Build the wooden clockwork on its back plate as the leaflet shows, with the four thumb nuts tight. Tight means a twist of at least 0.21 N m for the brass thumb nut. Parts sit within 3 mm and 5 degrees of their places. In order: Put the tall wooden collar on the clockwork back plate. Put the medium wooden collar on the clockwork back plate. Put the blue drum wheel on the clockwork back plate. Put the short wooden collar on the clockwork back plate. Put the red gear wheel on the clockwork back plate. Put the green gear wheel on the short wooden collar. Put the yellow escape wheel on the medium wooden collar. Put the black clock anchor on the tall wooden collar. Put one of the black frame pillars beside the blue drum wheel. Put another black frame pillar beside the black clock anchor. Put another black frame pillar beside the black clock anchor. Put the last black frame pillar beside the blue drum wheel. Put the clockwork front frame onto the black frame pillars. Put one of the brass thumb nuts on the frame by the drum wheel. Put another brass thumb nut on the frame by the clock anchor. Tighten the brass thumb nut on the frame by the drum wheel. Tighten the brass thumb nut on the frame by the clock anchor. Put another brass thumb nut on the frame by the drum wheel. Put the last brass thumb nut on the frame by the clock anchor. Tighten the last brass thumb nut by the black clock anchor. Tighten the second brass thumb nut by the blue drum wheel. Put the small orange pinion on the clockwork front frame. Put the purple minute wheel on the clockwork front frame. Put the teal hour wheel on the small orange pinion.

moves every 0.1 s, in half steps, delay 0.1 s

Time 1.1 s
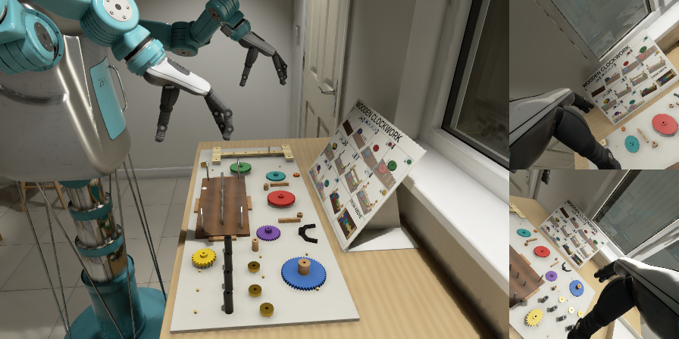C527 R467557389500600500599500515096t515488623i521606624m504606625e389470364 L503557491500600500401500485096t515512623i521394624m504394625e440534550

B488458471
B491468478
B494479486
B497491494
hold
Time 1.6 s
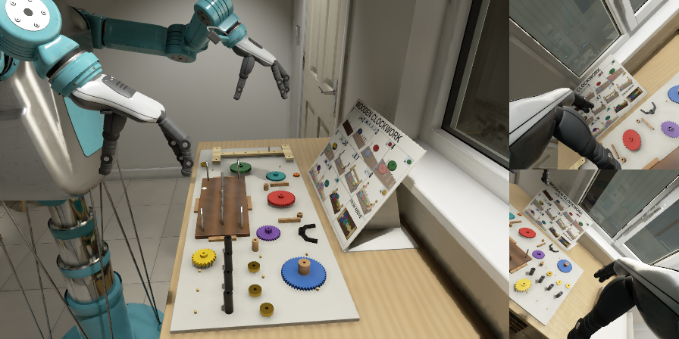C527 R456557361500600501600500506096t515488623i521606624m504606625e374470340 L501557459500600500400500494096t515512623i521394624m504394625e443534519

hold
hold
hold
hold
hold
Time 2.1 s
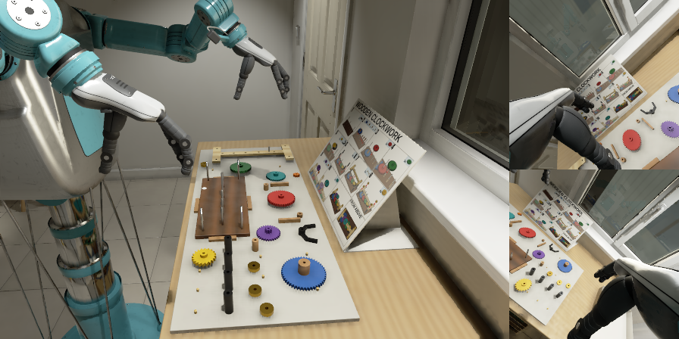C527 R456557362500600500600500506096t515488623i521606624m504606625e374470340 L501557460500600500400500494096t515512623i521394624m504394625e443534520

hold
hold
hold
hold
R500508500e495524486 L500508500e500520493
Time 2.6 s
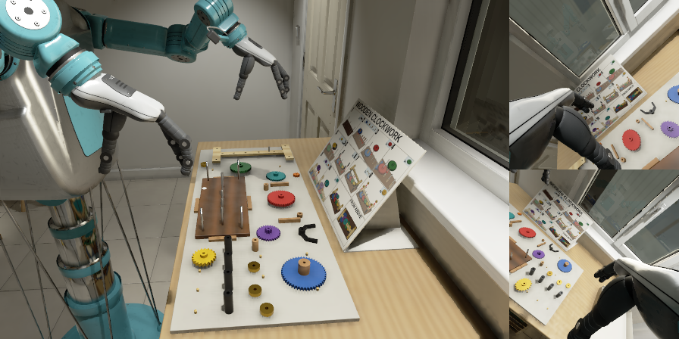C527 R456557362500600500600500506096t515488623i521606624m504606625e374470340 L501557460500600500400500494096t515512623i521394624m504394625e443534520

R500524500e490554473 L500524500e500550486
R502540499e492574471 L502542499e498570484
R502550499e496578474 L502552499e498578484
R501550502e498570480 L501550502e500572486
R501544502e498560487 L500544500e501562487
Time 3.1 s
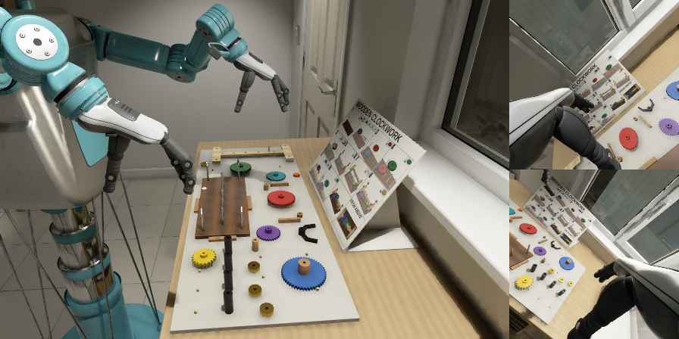C527 R457566362500600500600500506096t515488623i521606624m504606625e373484334 L501566460500600500400500494096t515512623i521394624m504394625e443547517

R500536500e495552493 L500538500e503556488
R500536500e495552496 L500536500e502558486
R500540500e495554493 L500538500e502562482
R498534501e492552496 L500532500e502558482
R497518500e489540498 L497516500e502544479
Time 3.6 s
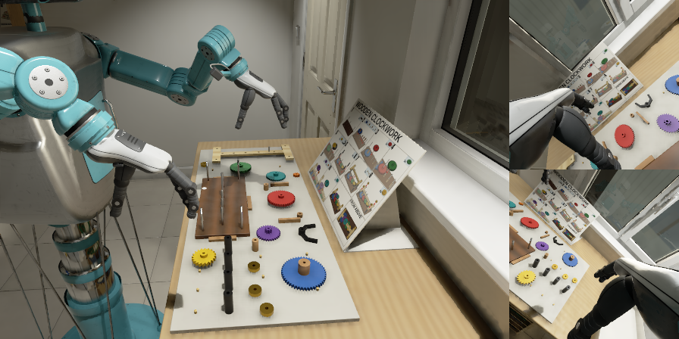C527 R457577362500600500600500506096t515488623i521606624m504606625e372499332 L501577461500600500400500494096t515512623i521394624m504394625e443564513

Re492520499 Le498522484
hold
R500500500
hold
hold
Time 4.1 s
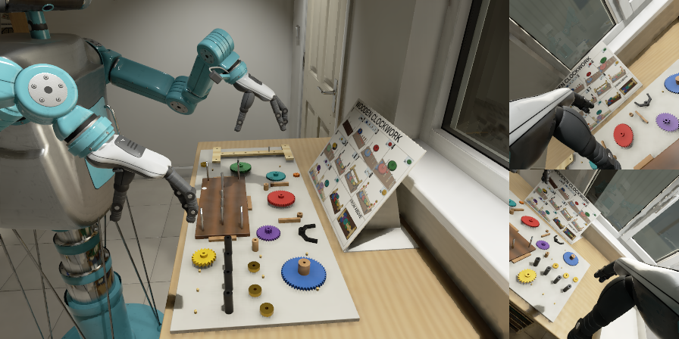C527 R456578362500600500600500506096t515488623i521606624m504606625e370505331 L500578460500600500400500494096t515512623i521394624m504394625e443570510

hold
Li501500500
Li502500500m501500500
Li502500500m502500500
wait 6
Ri501500500
Ri502500500m501500500
Ri502500500m502500500
Rm502500500
hold
hold
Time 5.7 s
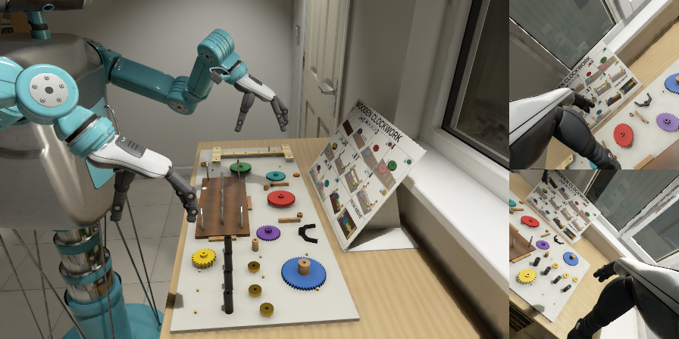C527 R456578362500600500600500506096t515488623i523605624m506606625e370505331 L501578461500600500400500494096t515512623i523394624m506394625e443570510

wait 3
R504502499
R509506499502498499500e507518490
R514512500502496499500e512532482
R521516502502496499500e518544477
R527522503502496499500e526554474
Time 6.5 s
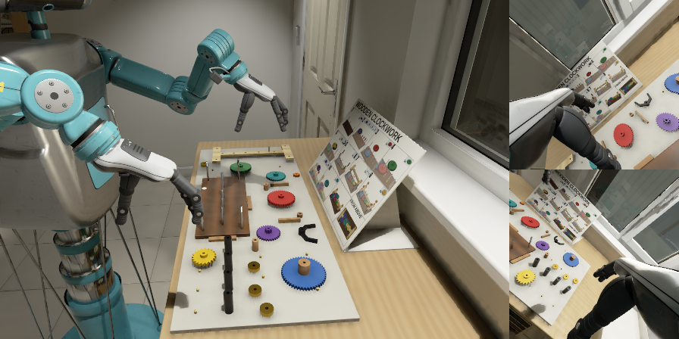C527 R459580362500600501600500508096t515488623i523606624m506606625e373511328 L501578460500600500400500494096t515512623i523394624m506394625e443570510

R533526506503494498500e530562473
R537532510503492498500e537572473
R540536515503492498500e546580479
R548538522502492499500e554588483
R549542531502492499500e560592491
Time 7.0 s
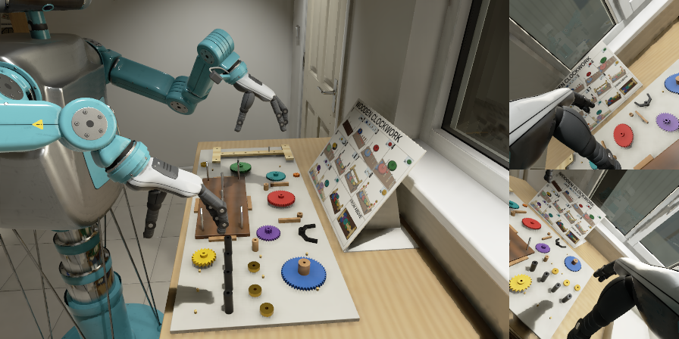C527 R469588365502600504599498514096t515488623i523606624m506606625e381526322 L500578460500600500400500494096t515512623i523394624m506394625e443570510

R551544540500490497500
R552544549499490498500
R551542557500490500500e572590522
R549540565500488500500e571582530
R545538573497486500500e572574539
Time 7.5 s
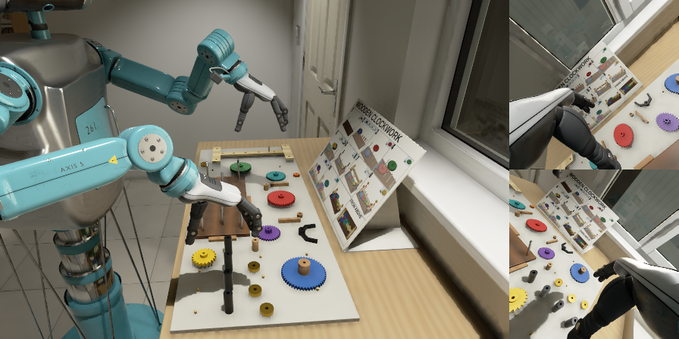C527 R484601379501600505597498525096t515488623i523606624m506606625e403556325 L501578460500600500400500494096t515512623i523394624m506394625e443570510

R540534577497488500500e570568546
R536526578497488500500e563560551
R529520575497488500500e557552552
R523516570497490500500
R518512563497492500500
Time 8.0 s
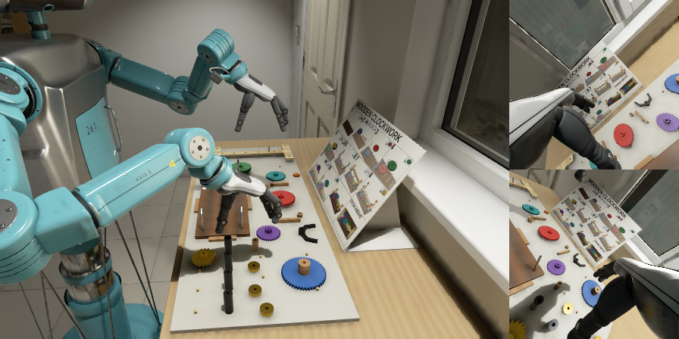C527 R493607398500600502594499535096t515488623i523606624m506606625e417569336 L501578460500600500400500494096t515512623i523394624m506394625e443570510

R515508556497492500500
R511506543497494500500e526522536
R507504530497496500500
R502502516
hold
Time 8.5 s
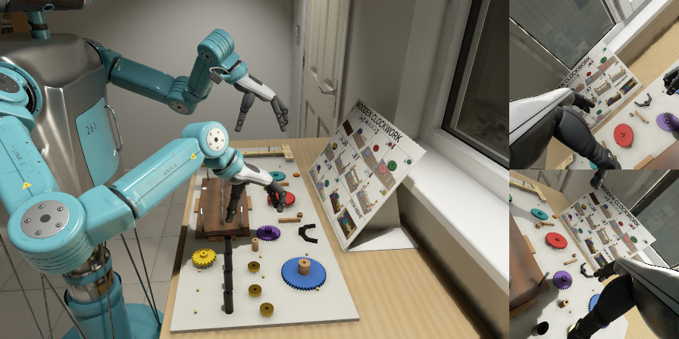C527 R496609410500600500592500540096t515488623i523606624m506606625e426575346 L501578461500600500400500494096t515512623i523394624m506394625e443570510

hold
Ri500498501 L501500502i501502501
R500496500t500505501i500491501m500494500 L502500506500506500500t500495501i501509501m500506500
Rt500511501i500486501m500488500 L503506515500512500500t500489501i500514501m500512500e501500529
R501522502t500512501i501488500m500488500 L504530529500518500500t500488501i500512500m500512500e498508558
R501554502t500513500i501490500m500488500 L506556543500524500500t500487500i500510500m500512500e492514582
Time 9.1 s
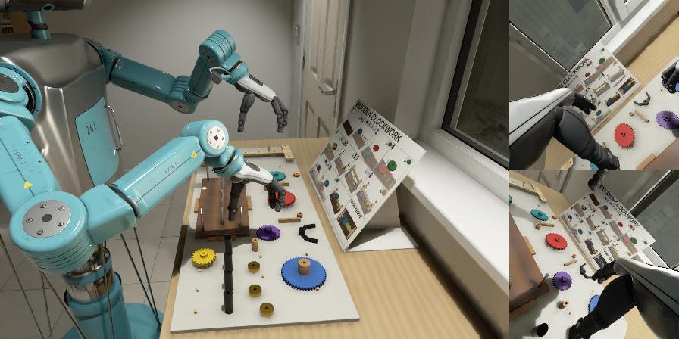C527 R496610410500600500592500540081t515498624i523592626m506596625e426576347 L501581464500600500400500502081t515502624i524408626m506404625e443571517

R498566501t500512500i500489500m500488500 L509578550500526500500t500488500i500511500m500512500e481526587
R499558498t500512500i500489500m500488500 L510588555498526501500t500488500i500511500m500512500e469538577
R500542500t500512500i500489500m500488500 L508594553498524501500t500488500i500511500m500512500e462544564
R500526500t500511500i500488500m500488500 L508596553500522500500t500489500i500512500m500512500
R500514500t500510500i500493500m500488500 L509598550500524500500t500490500i500507500m500512500
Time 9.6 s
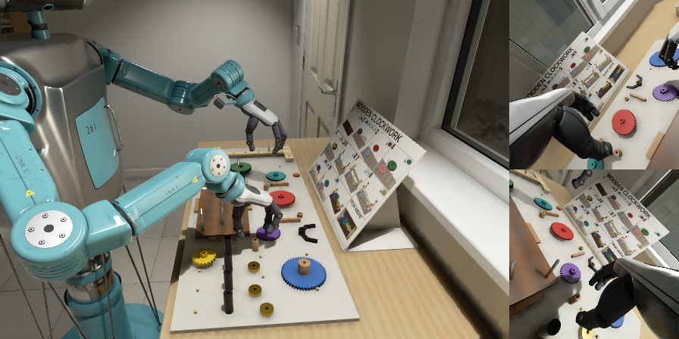C527 R496624410500600500592500540045t515516624i524575626m506577625e424581348 L504604478500600501403500525045t515484624i524425626m506423625e435580536

Rt500509500i500494500m500495500 L508596549500524500500t500491500i500506500m500505500
Rt500503500m500496500 L508584541500522500500t500497500m500504500
Rt500503500 L506568533499520498500t500497500
Rt500504499i500496499m500496499 L504548519499514498500t500496499i500504499m500504499
Rt500502500i500499500m500499500 L500532510500508500500t500498500i500501500m500501500
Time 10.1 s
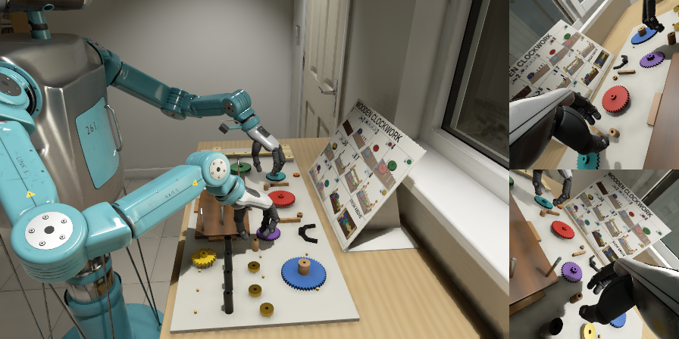C527 R496624410500600500592500540031t515523625i524569626m506570625e423581348 L506624487500600500409500542031t515477625i524431626m506431625e429586543

L501516504
hold
Ri500501500 Li500499500
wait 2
R499508506
R498516511
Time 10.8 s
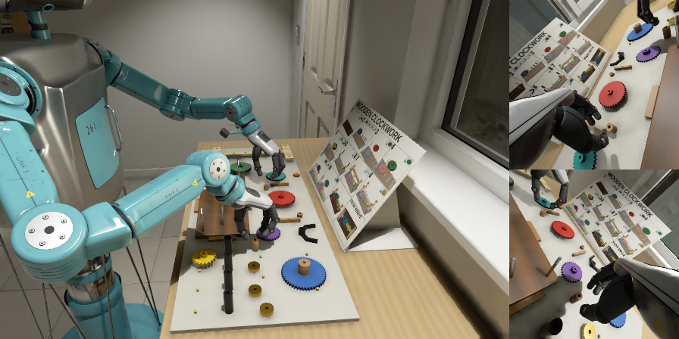C527 R496625410500600500592500540029t515525625i524569626m506569625e423581348 L506627488500600500410500544029t515475625i524431626m506431625e428587544

R498524514
R498526511
R499526506
R500522503
R500516500
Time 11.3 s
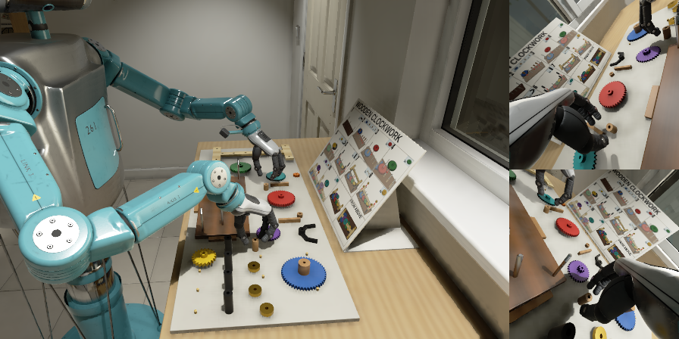C527 R496631412500600500592500540029t515525625i524569626m506569625e423584350 L506627488500600500410500544029t515475625i524431626m506431625e428587544

R500510500
hold
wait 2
Rt500506500i500494500m500495500
hold
Rt500505500i500494500m500495500
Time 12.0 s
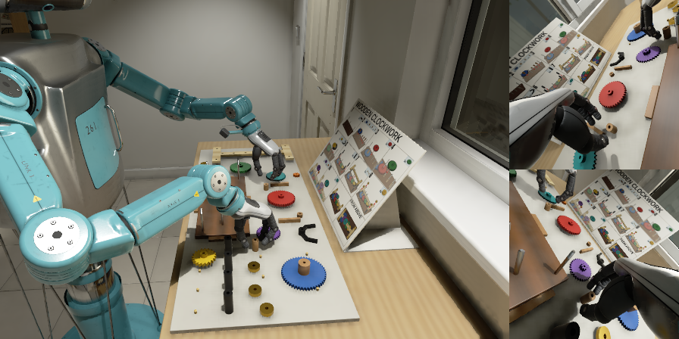C527 R496633413500600500592500540027t515526625i524568626m506568625e423585350 L506627488500600500410500544029t515475625i524431626m506431625e428587544

Rt500505500i500494500m500495500
Rt500505500i500494500m500495500
Rt500505500i500494500m500495500
Rt500505500i500494500m500495500
Rt500500499i500498500m500494500
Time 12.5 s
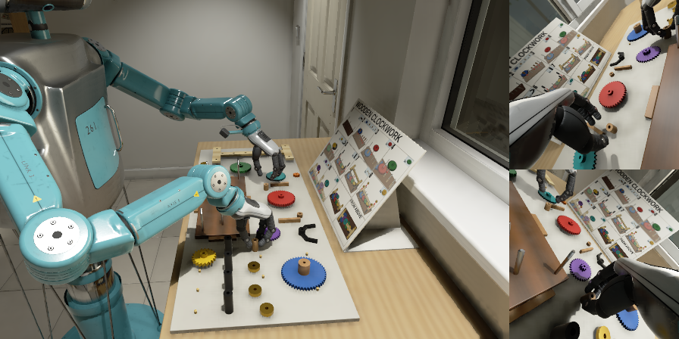C527 R496633413500600500592500540010t515534625i524558626m506560626e423585350 L506627488500600500410500544029t515475625i524431626m506431625e428587544

Rt500506498i499496498m500498498
Rt501513496i498494497m500496497
Rt501514496
Rt502512496
hold
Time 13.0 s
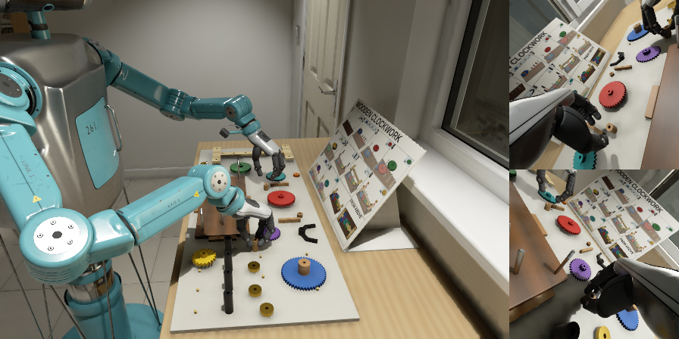C527 R496633413500600500592500540007t515535624i524556625m506558625e423585350 L506627488500600500410500544029t515475625i524431626m506431625e428587544

hold
hold
hold
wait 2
Ri498493498m500495498
Rt502512497
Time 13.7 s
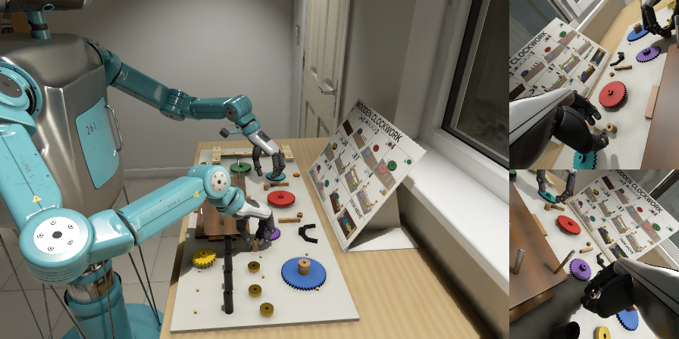C527 R496633413500600500592500540007t515536624i524557626m506558625e423585350 L506627488500600500410500544029t515475625i524431626m506431625e428587544

R500496500t502512496
R500490500
R500482500
R500470500500498500500
R498454504500496500500
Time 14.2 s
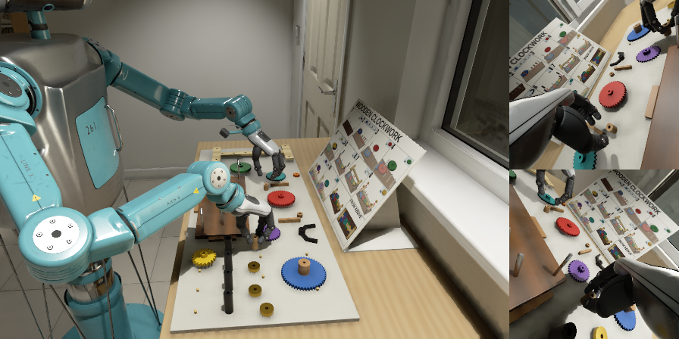C527 R496629413500600500591500541007t515536624i524557626m506558625e423584350 L506627488500600500410500544029t515475625i524431626m506431625e428587544

R491438509502492499500
R480432520502484499500
R467432533502474499500
R455442544502468499500
R447460553502468499500t502513496i499491497m499494497
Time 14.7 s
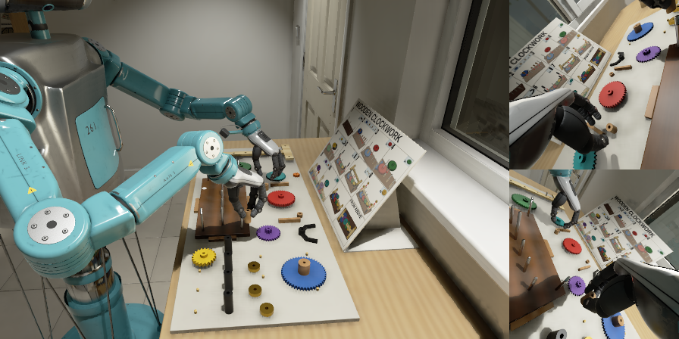C527 R489612420502600501582498557006t515536624i524557626m506558625e426578348 L506627488500600500410500544029t515475625i524431626m506431625e428587544

R443478558502468499500t502514495i498491496m499493496
R445496557502466499500
R454508545503468500500m500494497
R466516532503474500500
R478518521500482500500
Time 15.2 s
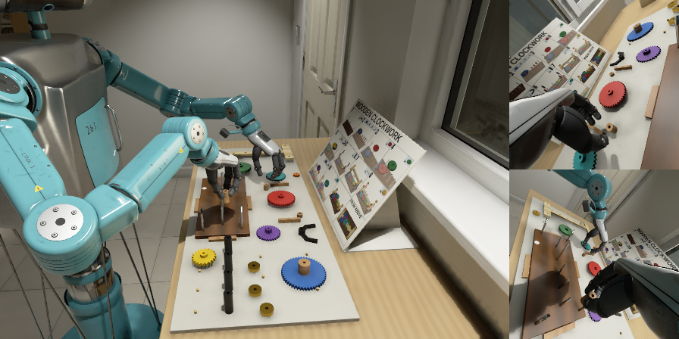C527 R477610432502600503565496576006t515536624i524556625m506557625e427579350 L506627488500600500410500544029t515475625i524431626m506431625e428587544

R488520514500490500500
R495516506500494500500
hold
hold
hold
hold
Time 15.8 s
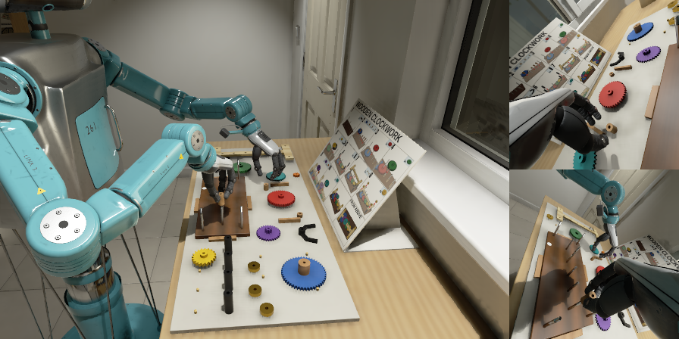C527 R474614434502600503559496581006t515536624i524557625m506558625e427581351 L506627488500600500410500544029t515475625i524431626m506431625e428587544

hold
R500502500 L499502498
L498504497
R500506500 L498508494
R500508500 L498508494
R500510500 L498508494
R500508500 L498508494498500501500
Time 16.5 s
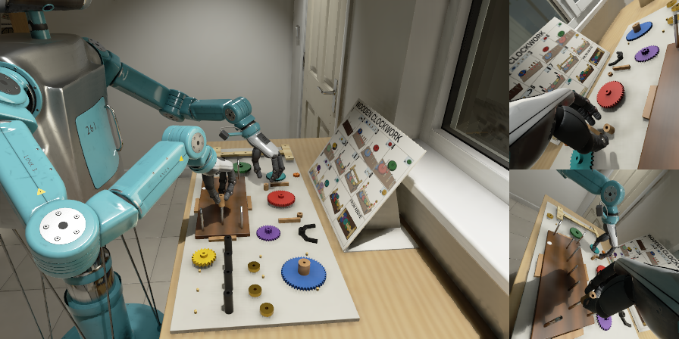C527 R475615434502600503559496581006t515536624i524557625m506558625e426581351 L505628487500600500410500544029t515475625i524431626m506431625e427587543

R500506500 L498510494
R500506500 L499510496
R500508500 L498510497
R500510500 L499510498
R500512500 L499510498
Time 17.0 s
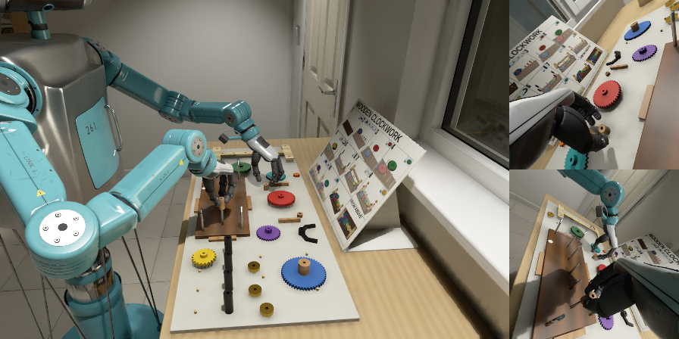C527 R474617434502600503559496581006t515536624i524556625m506558625e426582351 L505631486500600500410500544029t515475625i524431626m506431625e427588542

R500512500 L500510500
R500512500 L500510500
R500512500 L500510500
R500512500 L500510500
R500510500 L500510500
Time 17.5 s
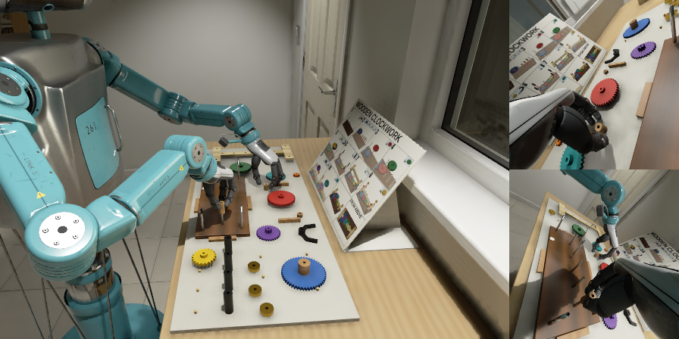C527 R474621434502600503559496581006t515536624i524556625m506558625e424584351 L505634486500600500410500544029t515475625i524431626m506431625e426590541

R500510500 L500508500
R500512500 L500504500
R500512500
R500512500
R500512500
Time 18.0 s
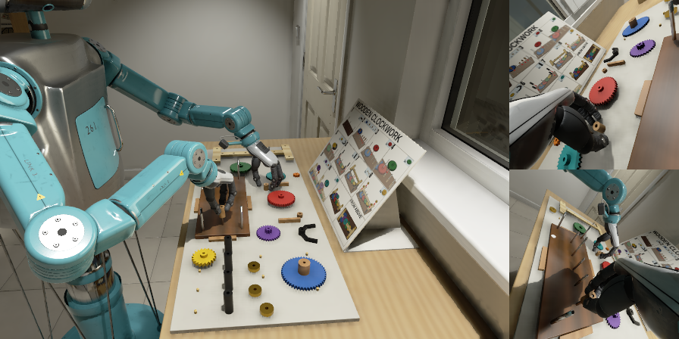C527 R474623434502600503559496581006t515536624i524556625m506558625e424584351 L505635486500600500410500544029t515475625i524431626m506431625e426590541

R500510500
R500510500
R500512500
R500512500
R500512500
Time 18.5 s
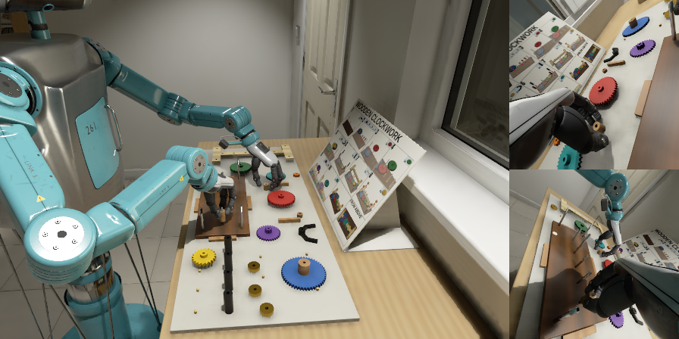C527 R474627434502600503559496581006t515536624i524557625m506558625e423586351 L505635486500600500410500544029t515475625i524431626m506431625e426590541

R500512500
R500512500
R500510500
R500510500
R500508500
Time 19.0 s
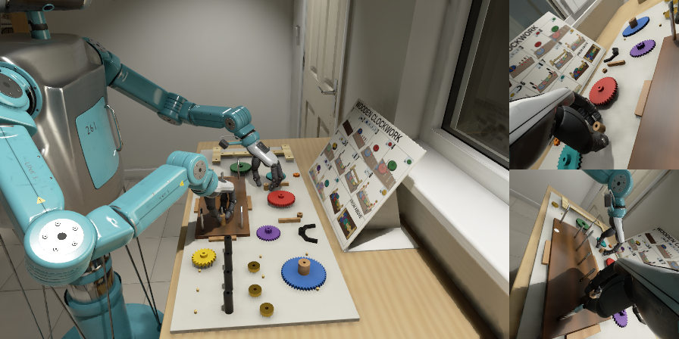C527 R474630434502600503559496581006t515536624i524557625m506558625e422587352 L505635486500600500410500544029t515475625i524431626m506431625e426590541

hold
hold
Rt501507498i499496499m500497499 Lt500494500i500506500m500505500
Rt501500500i500499500m500499500
Rt500499500i500501500m500501500 Lt500495500i500506500m500505500
Rt500499500i500502500m500502500 Lt500495500i500506500m500505500
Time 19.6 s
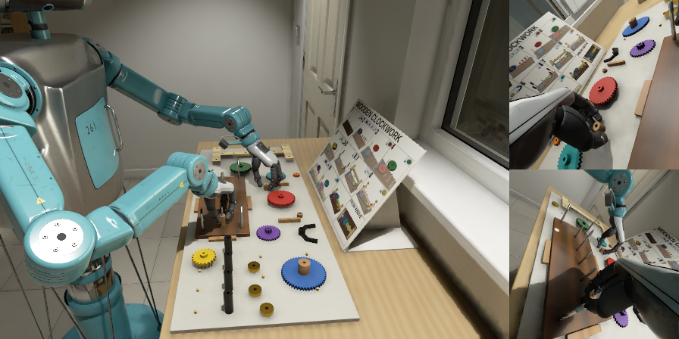C527 R474630434502600503559496581008t515535624i524557626m506558625e422587352 L505635486500600500410500544019t515470625i524436626m506436625e426590541

R500502500t500498500i500502500m500503500 Lt500495500i500506500m500505500
Rt500498500i500503500m500503500 Lt500495500i500506500m500505500
Rt500492500i500510500m500509500 Lt500495500i500507500m500505500
Rt500488500i500514500m500513500 Lt500498499i500502499m500501499
Rt500489500m500510500 Lt500492497i499503498m500503498
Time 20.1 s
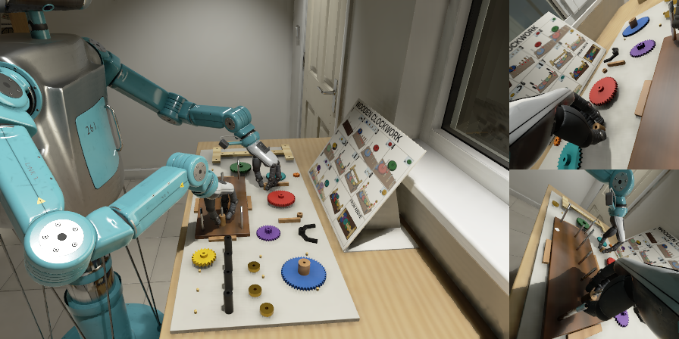C527 R474630434502600503559496581021t515529624i524565626m506565625e422587352 L505635486500600500410500544009t515466625i525444626m506441626e426590541

Lt501486495i498505497m500505497
Lt501483494i498507497m500507496
Lt501485495m500508496
Lm500509496
hold
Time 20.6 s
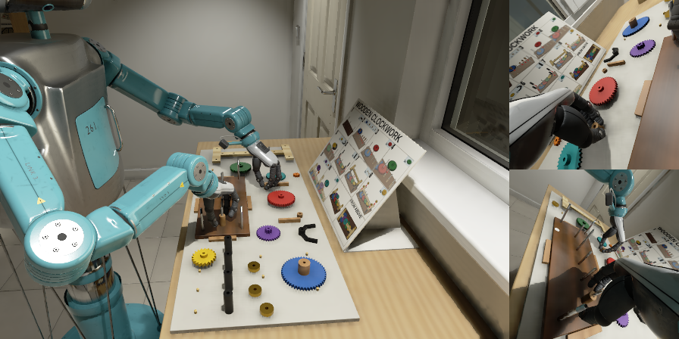C527 R474630434502600503559496581038t515520624i524574626m506573625e422587352 L505635486500600500410500544005t516463624i524445625m506441625e426590541

hold
hold
R500494500
R500484500
R502468499
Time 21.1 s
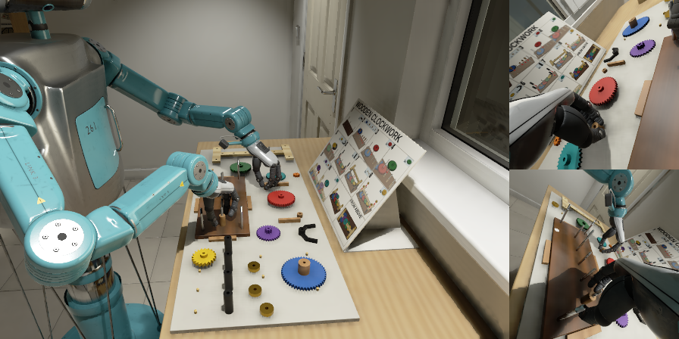C527 R474629434502600503559496581038t515520624i524574626m506573625e422586352 L505635486500600500410500544005t516463624i524445625m507441625e426590541

R503452498
R513438488498502501500 L500496500
R530428473498506501500 L500490500
R546436457498506501500 L499480498
R561456444498506501500 L498470497i499504499
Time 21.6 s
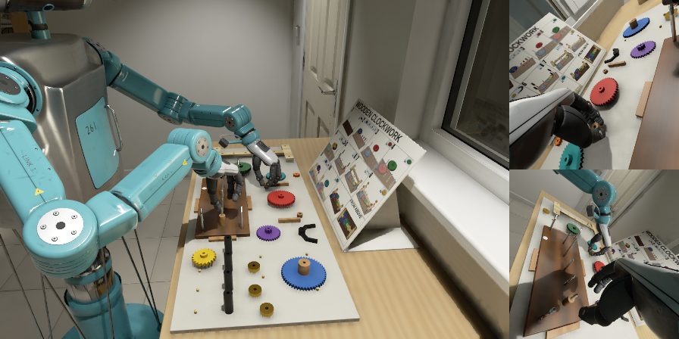C527 R480613429502600502561497579038t515520624i524574626m506573625e427579349 L505633485500600500410500544005t516463624i524445625m507441625e426589541

R569478438500508503500 L488460484500502500500
R572492436 L473456463499506498500
R574504435500506500500 L458458444499508498500
R574512435499508498500 L447462430499508498500
R572518436497506500500 L442466423499508498500e508504480
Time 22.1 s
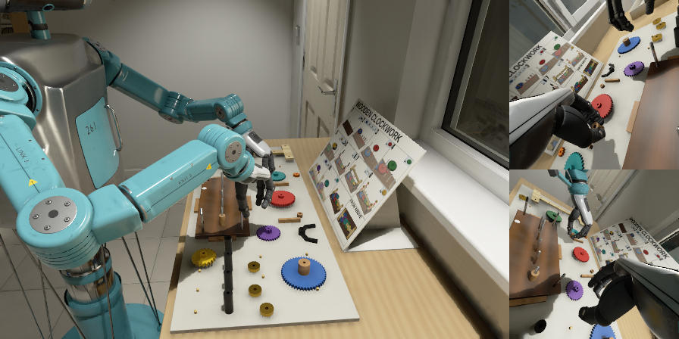C527 R498610413501600502565498576038t515520624i524574626m506573625e428575348 L498623477501600499412501548006t516463624i524445625m507440625e427589541

R572522436498506501500e518490512 L440472420500510500500
R571528437500506500500 L440476420500510500500
R569532438499508498500 L439478418499508498500
R561534444497508500500 L442484426499508498500
R552532453497506500500 L452492436499508498500
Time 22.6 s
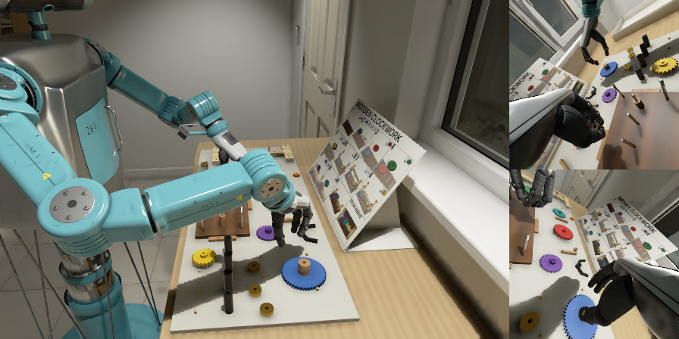C527 R516618396500600501570499572038t515520624i524574626m506573625e434573352 L481616455503600498416503555006t516463624i524445625m507440625e429591533

R538528468497506500500 L463500452498508501500
R523522481 L476506470498506501500
R512514489 L487508485
R504506495 L495504493
hold
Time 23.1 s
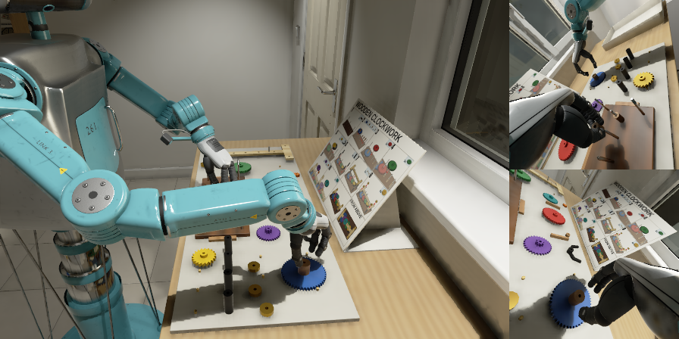C527 R524623389500600500572500569038t515520624i524574626m506573625e438573358 L474616446503600497419504559006t516463624i524445625m507440625e428593526

hold
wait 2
R500502503 L500502500499500498500
R499506506 L497502500497500495500
R497508507 L496504498
R496508505 L497508500
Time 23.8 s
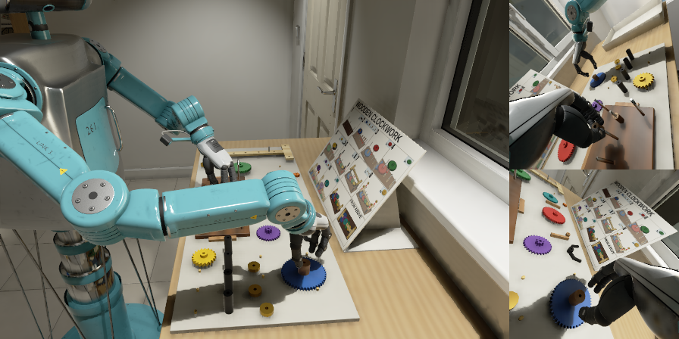C527 R524624390500600500572500569038t515520624i524574626m506573625e438573359 L474616445505600496419506559006t516463624i524445625m507440625e427594527

R498510504 L500510500
R499510506 L500510500
R497508507 L500508500
R496508505 L500506500499500498500
R498510504 L500506500
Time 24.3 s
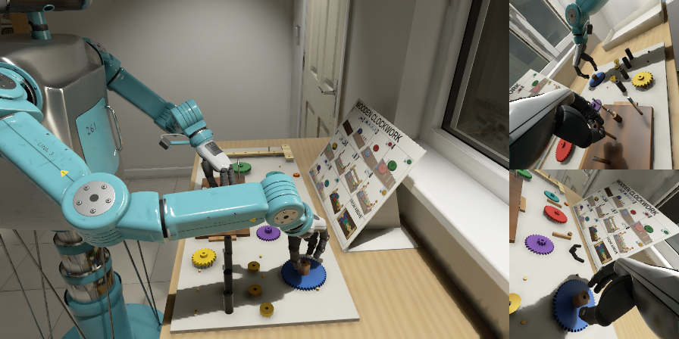C527 R523627391500600500572500569038t515520624i524574626m506573625e438575359 L473619445505600495419507559006t516463624i524445625m507440625e426595527

R500512503 L500510500t500487495m499510495
R500512500 L500512500
R500510500 L500512500
R500510500 L500512500
R500512500 L500512500
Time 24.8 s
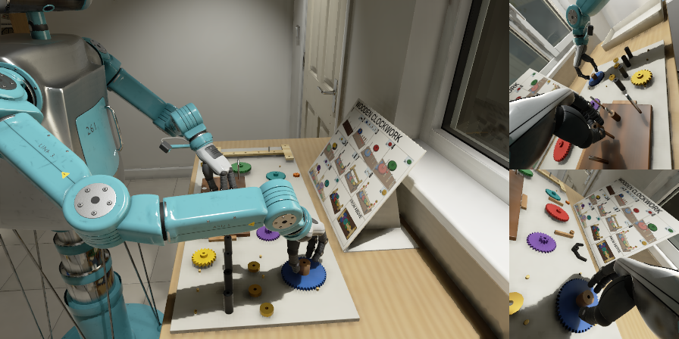C527 R523629391500600500572500569038t515520624i524574626m506573625e438576360 L473621445505600495419507559005t516463624i524445625m506441625e426596527

R500512500 L500512500
R501510502 L500512500
R501508502 L500512500
R500504500 L500510500
L500510500
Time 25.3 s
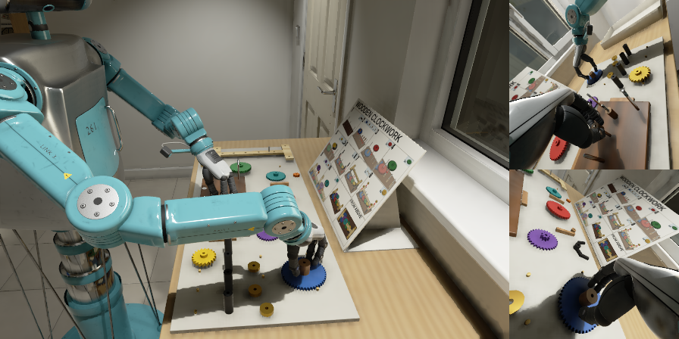C527 R523632392500600500572500569038t515520624i524574626m506573625e438577361 L473625445505600495419507559005t516463624i524445625m506441625e424597527

L500512500
L500512500
L500512500
L500512500
L500512500
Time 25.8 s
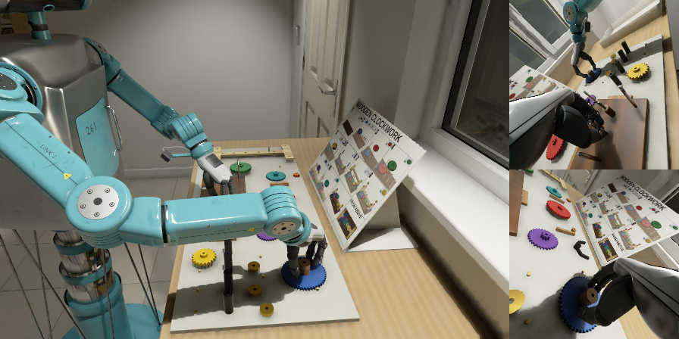C527 R523632392500600500572500569038t515520624i524574626m506573625e438577361 L473628445505600495419507559005t516463624i524445625m506441625e423598528

L500512500
L500510500
L500510500
L500512500
L500512500
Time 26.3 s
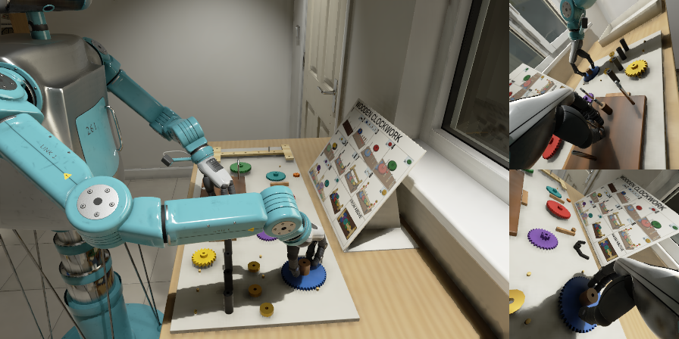C527 R523632392500600500572500569038t515520624i524574626m506573625e438577361 L473631445505600495419507559005t516463624i524445625m506441625e422599528

L500510500
hold
L500502500t499487496i499504499
hold
hold
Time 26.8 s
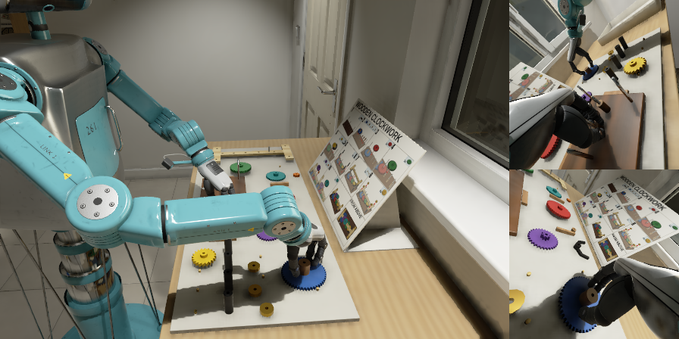C527 R523632392500600500572500569038t515520624i524574626m506573625e438577361 L473632445505600495419507559005t516463624i524445625m506441625e422599528

Rt500505500i500494499m500496500 Lt500494498i500502499m500505498
Lt500500499i500500499m500501500
Rt500505500i500495500m501496500 Lt500501500i500499500m500499500
Rt500504500i500496500m501496500 Lt500501500i500498500m500498500
Rt500504500i500496500m500496500 Lt500502500i500497500m500498499
